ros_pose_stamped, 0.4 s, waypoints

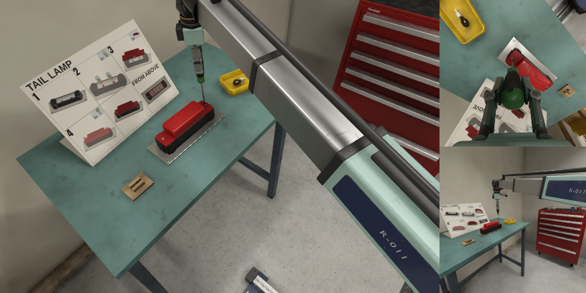R 859 -238 220, 1 0 -100, -69 73 0, 33. Base. Camera 298 238 733, 46 -43 -78, -74 -67 -7
pose: {position: {x: 0.8595, y: -0.2381, z: 0.2202}, orientation: {x: -0.370, y: 0.929, z: -0.001, w: 0.003}}
gripper: {position: 0.0325}
base: {forward: 0.0000, left: 0.0000, turn_left: 0.000}

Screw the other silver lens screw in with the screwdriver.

pose: {position: {x: 0.8596, y: -0.2391, z: 0.2181}, orientation: {x: 0.126, y: 0.992, z: 0.002, w: 0.003}}
gripper: {position: 0.0181}
base: {forward: -0.0001, left: 0.0000, turn_left: 0.000}
